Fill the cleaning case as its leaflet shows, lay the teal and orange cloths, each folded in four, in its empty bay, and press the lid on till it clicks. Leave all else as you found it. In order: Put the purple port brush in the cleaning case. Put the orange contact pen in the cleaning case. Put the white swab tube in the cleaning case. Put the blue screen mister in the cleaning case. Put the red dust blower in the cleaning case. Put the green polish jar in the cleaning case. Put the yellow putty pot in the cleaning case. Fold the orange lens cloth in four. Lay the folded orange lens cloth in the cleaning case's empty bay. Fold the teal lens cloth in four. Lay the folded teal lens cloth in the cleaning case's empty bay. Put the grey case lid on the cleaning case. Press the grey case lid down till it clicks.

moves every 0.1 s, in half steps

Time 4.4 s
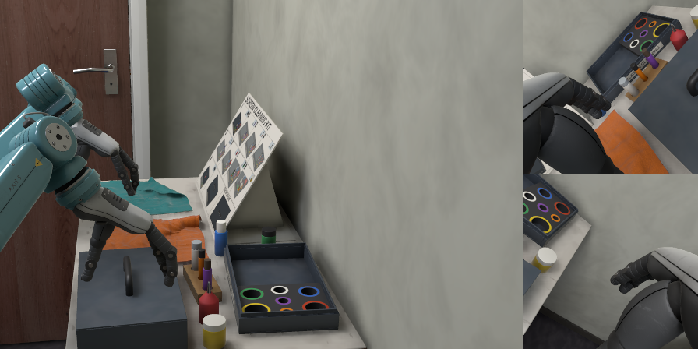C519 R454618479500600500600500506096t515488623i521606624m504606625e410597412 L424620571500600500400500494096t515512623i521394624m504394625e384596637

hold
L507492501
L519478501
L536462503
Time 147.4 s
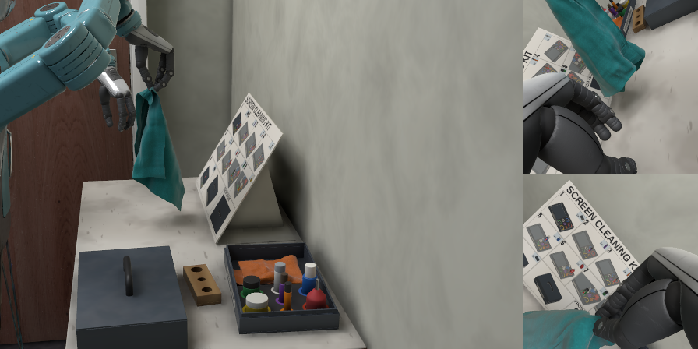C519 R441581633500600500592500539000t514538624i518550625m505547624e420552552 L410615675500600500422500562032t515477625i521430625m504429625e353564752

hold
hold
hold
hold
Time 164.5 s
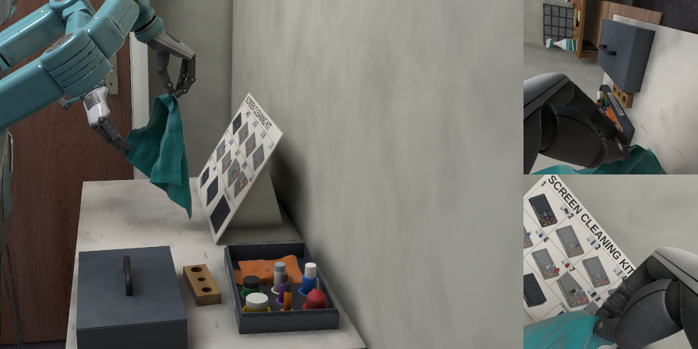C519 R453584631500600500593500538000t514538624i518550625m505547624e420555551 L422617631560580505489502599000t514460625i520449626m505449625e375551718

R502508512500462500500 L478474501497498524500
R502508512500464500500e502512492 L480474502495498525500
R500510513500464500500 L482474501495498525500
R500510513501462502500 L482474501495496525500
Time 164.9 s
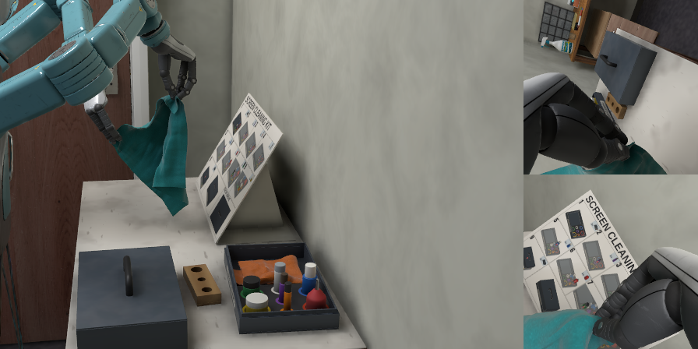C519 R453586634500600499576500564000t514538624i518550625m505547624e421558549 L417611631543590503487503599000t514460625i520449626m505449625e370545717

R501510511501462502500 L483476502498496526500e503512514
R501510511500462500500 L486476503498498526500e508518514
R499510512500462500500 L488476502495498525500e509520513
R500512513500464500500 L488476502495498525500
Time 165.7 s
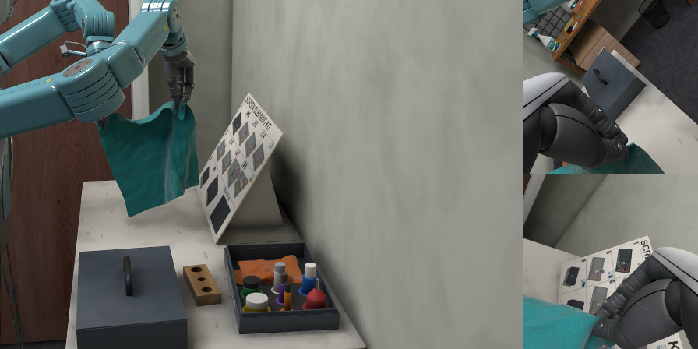C519 R454591639500600499531501595000t514538624i518550625m505547624e426566551 L410601633508600500483502599000t514460625i520449626m505449625e374552721

R500514513500462500500 L494482506495498525500
R499514512500462500500 L496484505495498525500
R501514511500464500500e511510521 L497486506497498524500
R501516511500464500500e512506526 L498486505497498524500
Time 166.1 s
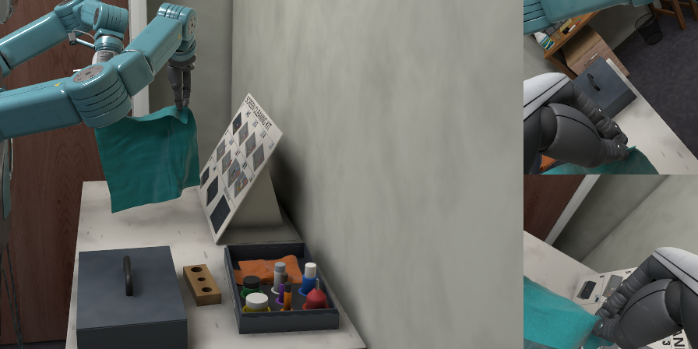C519 R454593641500600499507501600000t514538624i518550625m505547624e429570556 L409598633492600497482501598000t514460625i520449626m505449625e376556721

R499516512500464500500 L498490505497498524500
R501514511500468500500 L498496505498498522500
R502510508500476500500 L500498504500498516500
R500506504500484500500 L499498503499500510500
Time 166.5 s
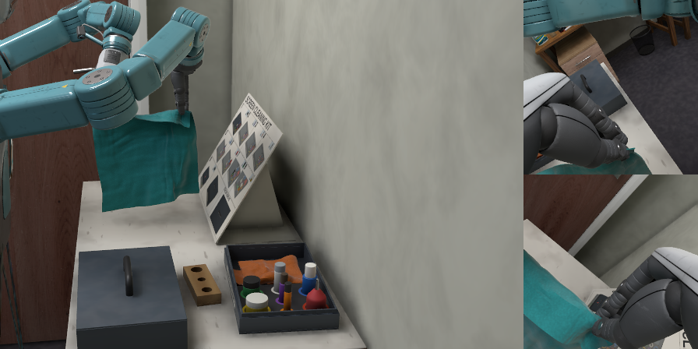C519 R454596643500600499483501598000t514538624i518550625m505547624e431572560 L408596635476597495480500598000t514460625i520449626m505449625e378559720

hold
hold
R500500500
hold
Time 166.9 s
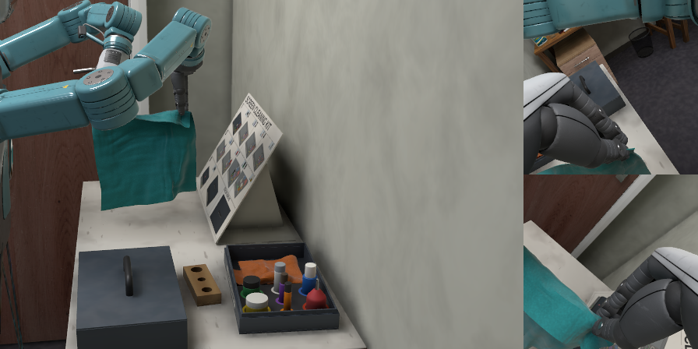C519 R454596643500600500481500598000t514538624i518550625m505548624e431572561 L408596635475597495480500598000t514460625i520449626m505449625e379559720

hold
hold
hold
hold
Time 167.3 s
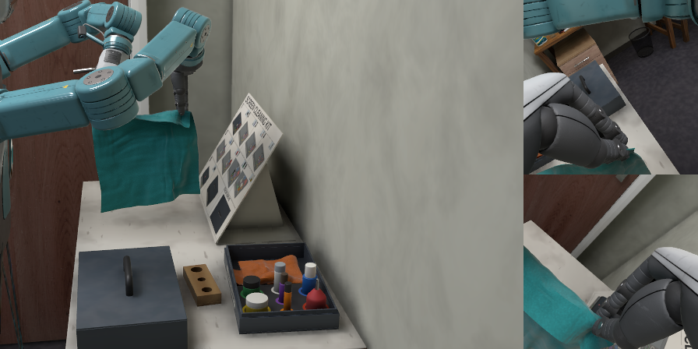C519 R454596643500600500481501598000t515538624i518550625m505548624e431572561 L408597635475597495480500598000t514460625i520449626m505449625e379559720

hold
hold
hold
hold
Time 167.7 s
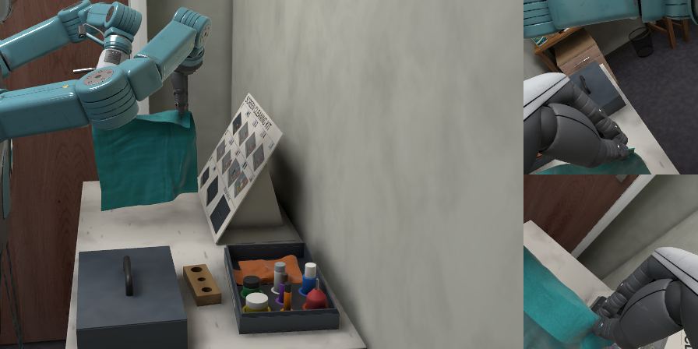C519 R454596643500600500481501598000t515538624i518550625m505548624e431572561 L408597635475597495480500598000t514460625i520449626m505449625e379559720

hold
hold
hold
hold
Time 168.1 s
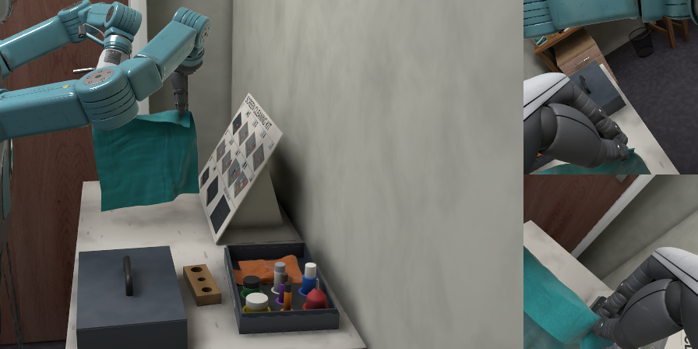C519 R454596643500600500481501598000t515538624i518550625m505548624e431572561 L408597635475597495480500598000t514460625i520449626m505449625e379559720

hold
hold
hold
hold
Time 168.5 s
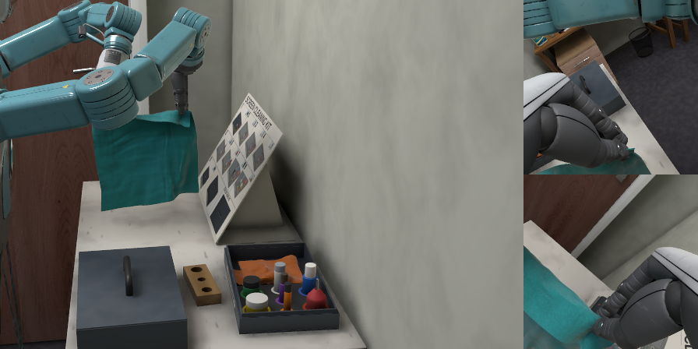C519 R454596643500600500481501598000t515538624i518550625m505548624e431572561 L408597635475597495480500598000t514460625i520449626m505449625e379559720

hold
hold
hold
hold
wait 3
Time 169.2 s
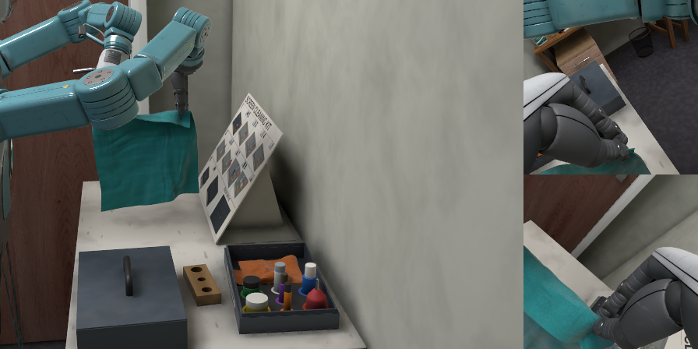C519 R454596643500600500481501598000t515538624i518551625m505548624e431572561 L408597635475597495480500598000t514460625i520449626m505449625e379559720

hold
hold
hold
hold
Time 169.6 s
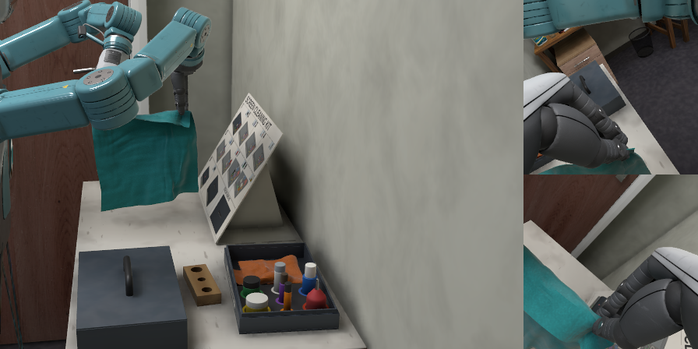C519 R454596643500600500481500598000t515538624i518551625m505548624e431572561 L408597635475597495480500598000t514460625i520449626m505449625e379559720

hold
hold
hold
hold
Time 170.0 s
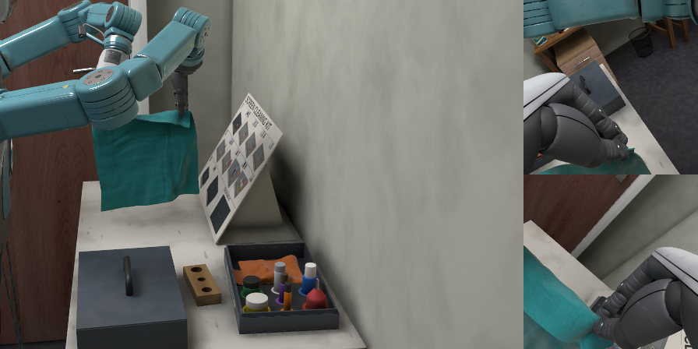C519 R454596643500600500481501598000t515538624i518551625m505548624e431572561 L408597635475597495480500598000t514460625i520449626m505449625e379559720

hold
R498516505498498501500 L498516508498500501500
R498536513496498500500 L495534516496500500500e494514526
R499556523495500498500 L495550528493500499500
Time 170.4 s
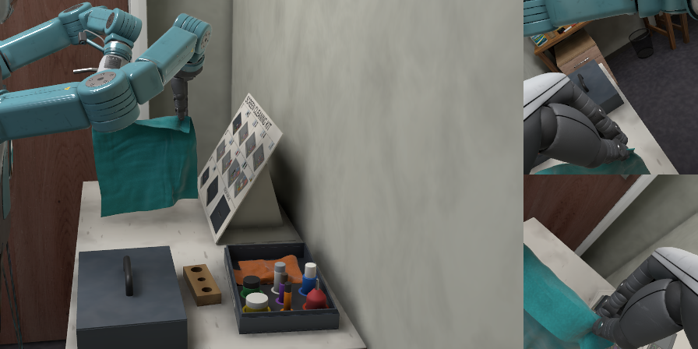C519 R454601645500600497480502598000t515538624i518551625m505548624e432574562 L407601637475597493480502598000t514460625i520449626m505449625e378561723

R498566530495500498500 L492558536492500498500
R495568537493500499500e509518525 L490562544493500499500
R492566543493500499500e508512532 L488562550496500500500
R490562549495500498500 L490558553497500499500
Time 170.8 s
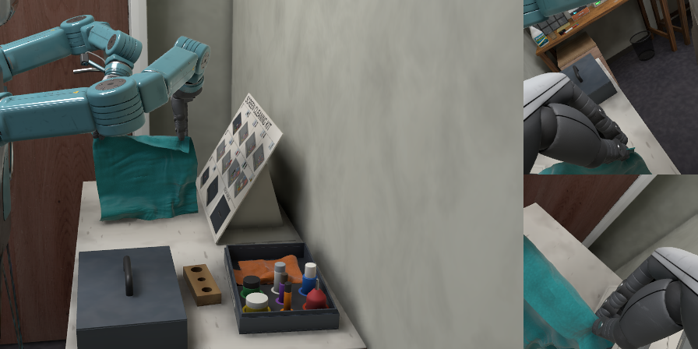C519 R452616653501600493480507598000t515538624i518551625m505548625e433578568 L405614646476596488480507598000t514460625i520449626m505449625e375570734

R489558551496500497500 L488554554496500497500
R490558553496500497500 L488554554496500500500e469534548
R489556556497500499500 L490554558496500500500
R490552558 L490552558
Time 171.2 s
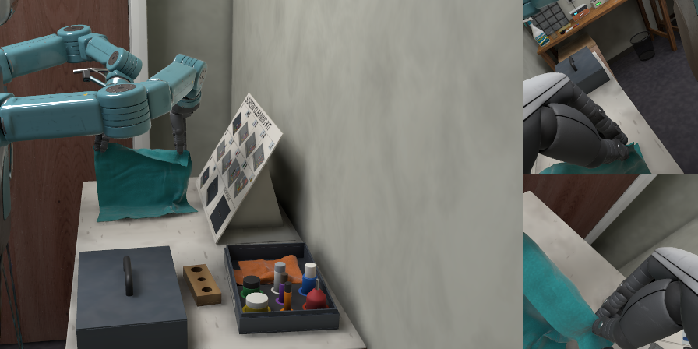C519 R450628665502599490480510598000t515539624i518551625m505548625e435582578 L403626658477596485480510597000t514460625i520449626m505449625e369578744

R488550559 L488550559502500499500
R488550559 L488548559503500501500
R487550559502500499500e496520552 L488548559503500501500
R488548561503500501500e494520551 L487548559504500503500
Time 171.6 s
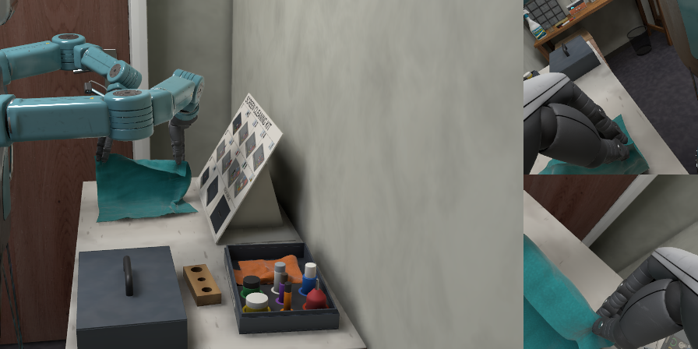C519 R447639677502600490480510598000t515539624i518551626m505548625e435587589 L400636671476596486480509598000t514460625i520449626m505449625e362585752

R488544559504500500500e494522551 L487544557e468516524
R491536546 L492536545503500501500
R494524531 L494524531
R497512515 L497512515
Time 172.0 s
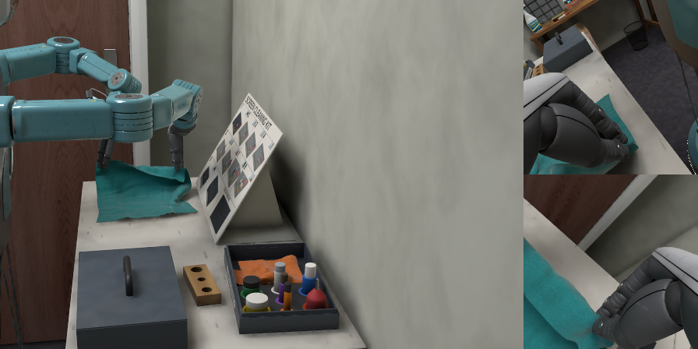C519 R446645686502600492480508598000t515539624i518551626m505548625e433591598 L398643679476596488480507598000t514460625i520449626m505449625e356588756

L498504505502500499500
hold
R500500500
hold
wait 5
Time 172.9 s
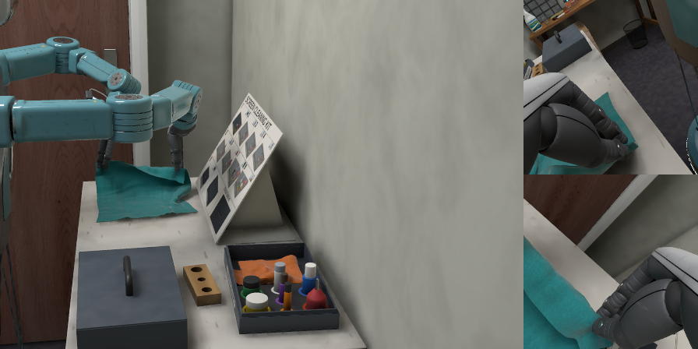C519 R446646687502600492480508598000t515539624i518551626m505548625e433591599 L398643680476596488480507598000t514460625i520449626m505449625e355588756

hold
hold
hold
hold
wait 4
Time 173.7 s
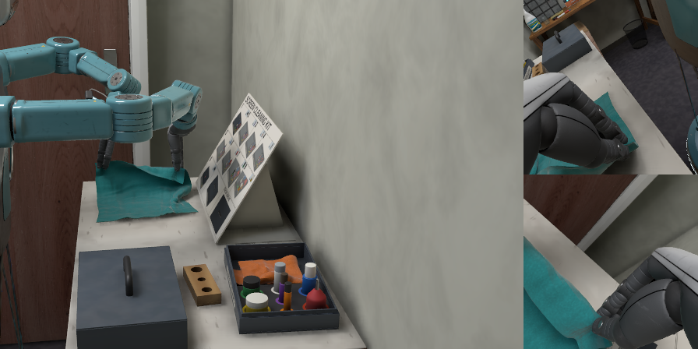C519 R446646687502600492480508598000t515539624i518551626m505548624e433591599 L398643680476596488480507598000t514460625i520449626m505449625e355588756

hold
hold
hold
hold
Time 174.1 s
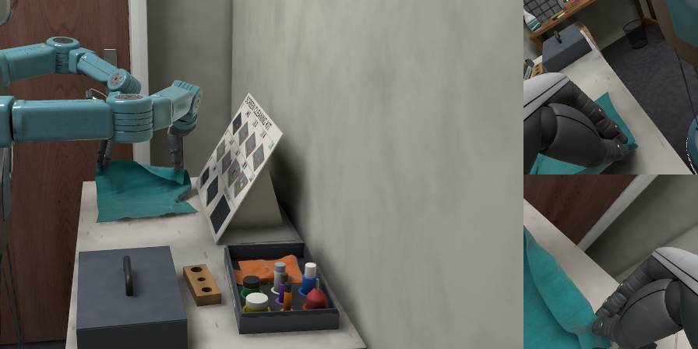C519 R446646687502600492480508598000t515539624i518551625m505547624e433591599 L398643680476596488480507598000t514460625i520449626m505449625e355588756

hold
hold
hold
hold
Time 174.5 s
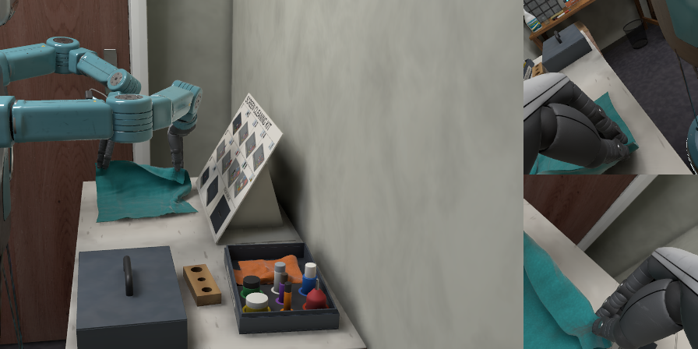C519 R446646687502600492480508598000t515539624i518550625m505547624e433591599 L398643680476596488480507598000t514460625i520449626m505449625e355588756

hold
hold
hold
hold
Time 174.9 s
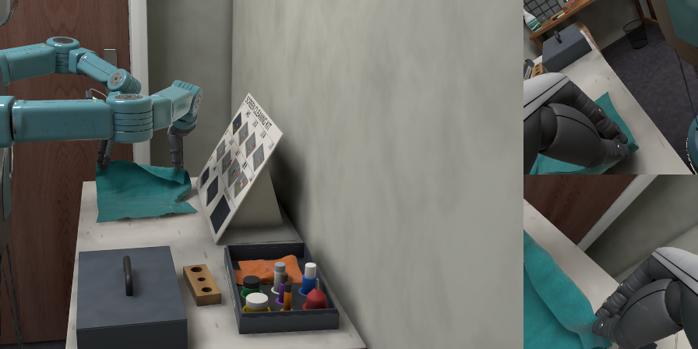C519 R446646687502600492480508598000t514538624i518550625m505547624e433591599 L398643680476596488480507598000t514460625i520449626m505449625e355588756

hold
hold
hold
hold
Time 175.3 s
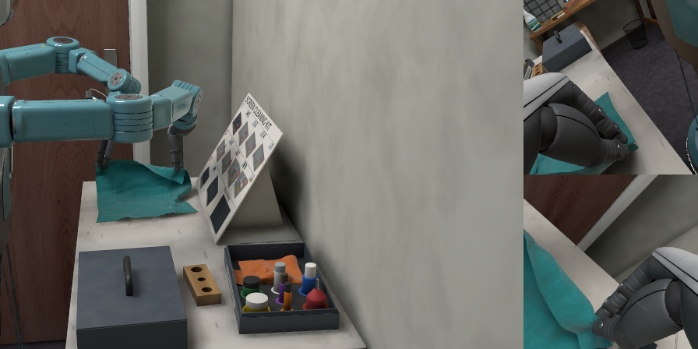C519 R446646687502600492480508598000t514539624i518550625m505547624e433591599 L398643680476596488480507598000t514460625i520449626m505449625e355588756

hold
hold
hold
hold
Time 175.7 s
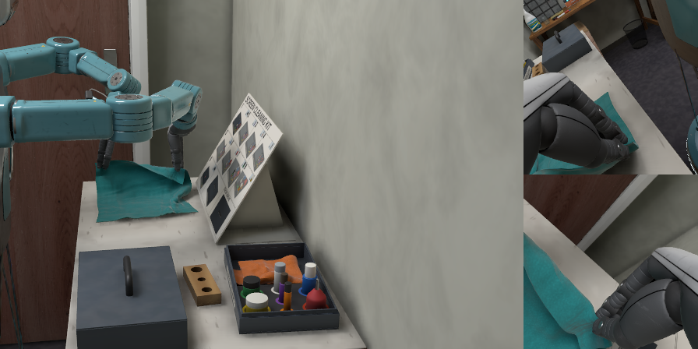C519 R446646687502600492480508598000t514539624i518550625m505547624e433591599 L398643680476596488480507598000t514460625i520449626m505449625e355588756

hold
hold
hold
hold
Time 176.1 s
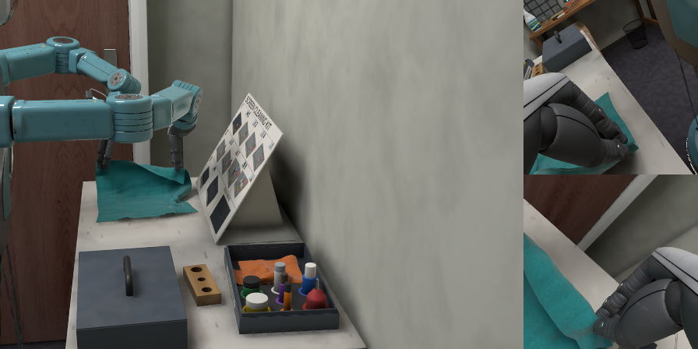C519 R446646687502600492480508598000t514539624i518551625m505548624e433591599 L398643680476596488480507598000t514460625i520449626m505449625e355588756

hold
hold
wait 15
R502500492 L505498484503500501500
R506498481500498500500 L507498467505498502500
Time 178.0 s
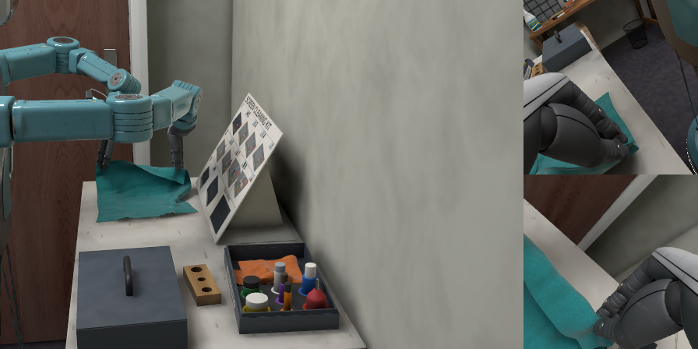C519 R446646686502600492480508598000t514539624i518551625m505548625e433591598 L398643679476596489480506598000t514460625i520449626m505449625e357588755

R508500468501494502500 L512498450510496501500
R509502461501494502500 L513498443513494502500e549472460
R510506456500494500500 L515500440518492504500e555462450
R510508456497494499500 L514504438523492506500e561458435
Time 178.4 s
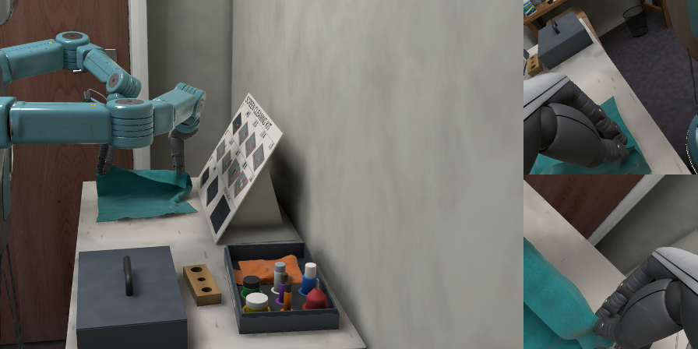C519 R448646678502600493477507597000t514539624i518551625m505548625e435592591 L401643667474597497476496597000t514460625i520449626m505449625e367582747

R511512458497492499500 L516510437526494506500e562462426
R512514459497492499500 L515514440526494506500e558464419
R510520460497494499500 L514522442524492507500
R509522461497494499500 L515526444523492506500
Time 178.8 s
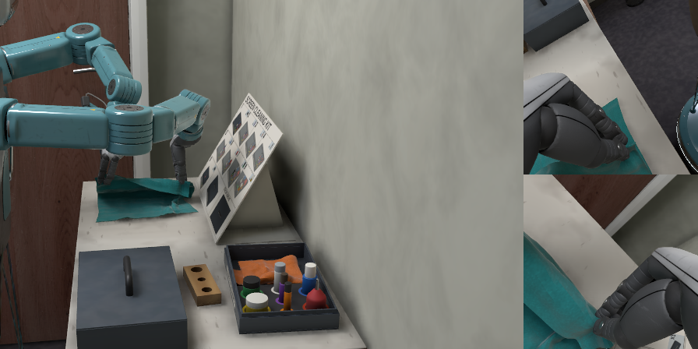C519 R450648671503600491472509596000t514539624i518551625m505548625e435594585 L404645657469594513473479594000t514460625i520449626m505449625e379576730

R510524463497494499500 L514532447522492506500
R509526466497492499500 L514536449520494507500
R506530469 L513542452516494505500
R506530474498496501500 L510540456511496503500
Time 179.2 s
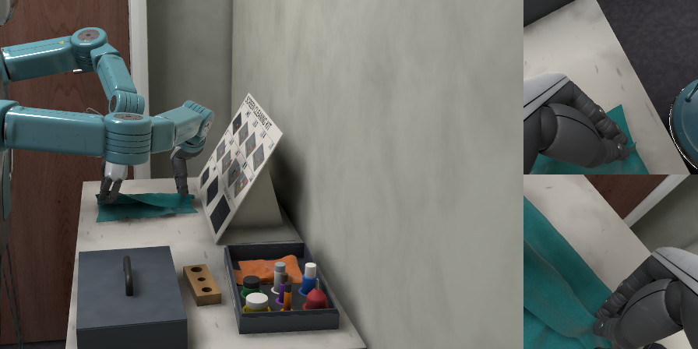C519 R452655662504599490467511594000t514539624i518550625m505548625e435597580 L407653645463589526469461587000t514460625i520449626m505449625e387577713

R506524481 L508534464507498501500e516534457
R503518489 L506526474504500500500e511538474
R502510495 Le506526490
L501504497
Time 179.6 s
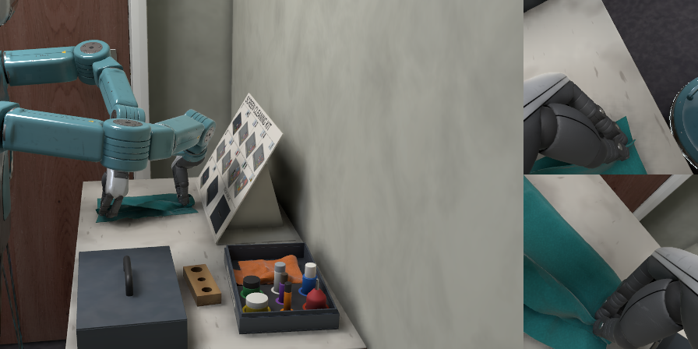C519 R453659659503599489466511593000t514538624i518550625m505548625e435599578 L408659639462587530469458585000t514460625i520449626m505449625e390584706

L500500500
hold
hold
R501492502496500497500e501484506 L500500500502500499500
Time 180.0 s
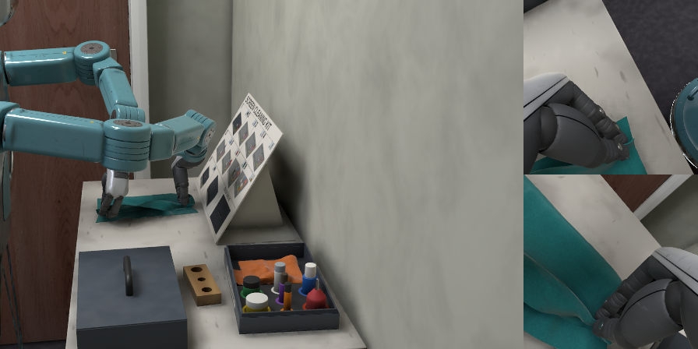C519 R453659659504599489466511593000t514538624i518550625m505549625e435599578 L408659639462588529469458585000t514460625i520449626m505449625e390584707

R499482503491500496500 L500500500503502496500e500504500
R499474503484500495500 L497498499503504494500e499506503
R500478500478500494500 L497498499502504492500
R503488496475500491500 L499498498503504489500e500500500
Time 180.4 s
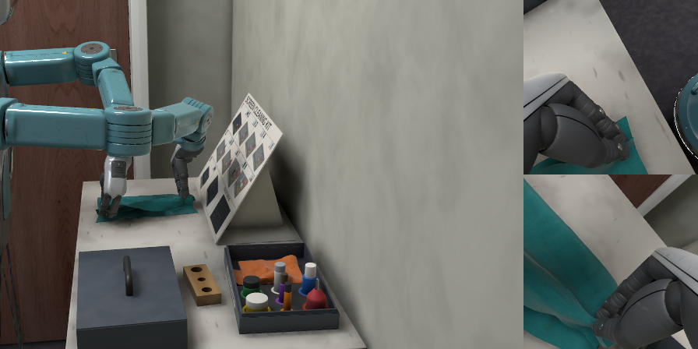C519 R453654659508597476467525591000t514538624i518550625m505549625e435593582 L408659639467589532469457585000t514460625i520449626m505449625e390584707

R501498493475500491500 L500500496503504489500
R502508495480500493500 L500500496503506489500e502506499
R501516497488500495500 L500500496504504491500
R500522500494500497500 L498502496502502495500e502512499
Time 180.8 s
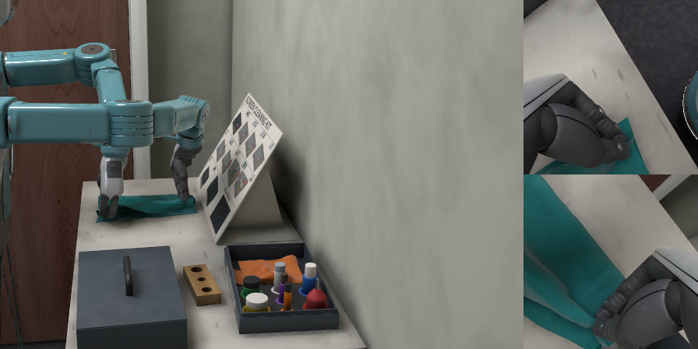C519 R453656657513593464469538587000t514538624i518549625m505549625e435591588 L408659638475590536469457585000t514460625i520449626m505449625e390585706

R501522502 L501502497501502497500e500512500
R499516503 Le500510500
hold
hold
hold
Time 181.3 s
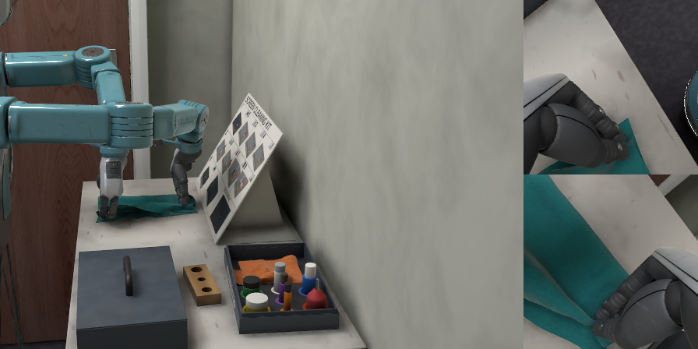C519 R453659658513592464469538587000t514538624i518549625m505549625e435592589 L408659638475590536469458585000t514460625i520449626m505449625e390587707

Rt503514495i502489496m500497498 L499500498t502480492i500512495m500505497
Rt502502498i503502500m500508500 L501500497t502492496i501502498m499498499e501512502
R499500503t501488500i502519501m500521501 Lt501506499i501491500m499490500e501518502
R499498503t500482500i500523501m500524501 L501498497t501511499i501485500m499488500
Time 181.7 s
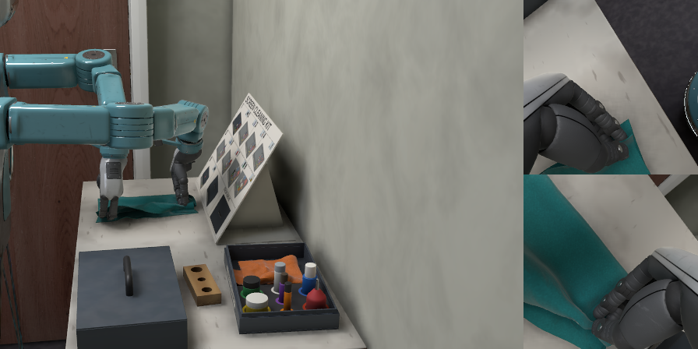C519 R453659658513592464469538587010t515534623i521557627m504561625e435593589 L408659637475590536469458585002t515461624i521445625m504443625e390589707

R498496505t500483501i500523500 L502492492t501512500i500487500m500489501e499512498
R497494504i500511499 L503486489t500508500i500493499m500495500e501514493
R498492505i500504499 L505476488t500503500i500499499e501512493
R498488505 L505464488i500501500e502508495
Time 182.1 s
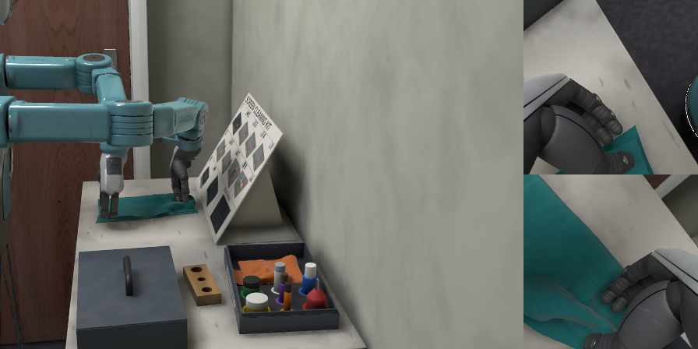C519 R453657659513592464469538587037t515521624i521573625m504573625e435592590 L409655635475590536469458585021t515471624i521435625m504436625e390591706

R499474503 L502460492e501508497
R500462500 L499458498t500499500
R497456499 L499442507
R495460498500502500500 L500424516
